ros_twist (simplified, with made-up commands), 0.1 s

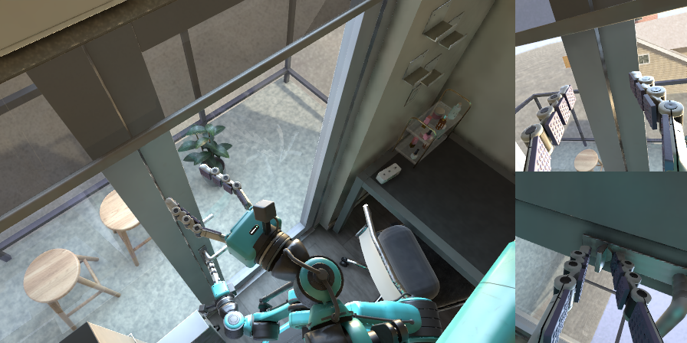R 538 250 780, 94 -8 -34, 34 -2 94, 28. L 423 235 1552, 93 38 0, 38 -93 0, 70. Camera 117 274 2088, 45 -25 -86, -50 -87 -1

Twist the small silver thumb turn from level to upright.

right_twist: {linear: {x: 0.000, y: 0.000, z: 0.000}, angular: {x: -0.84, y: 0.06, z: 0.32}}
right_gripper: {position: 0.000}
left_twist: {linear: {x: 0.000, y: 0.000, z: 0.000}, angular: {x: 0.00, y: 0.00, z: 0.00}}
left_gripper: {position: 0.070}
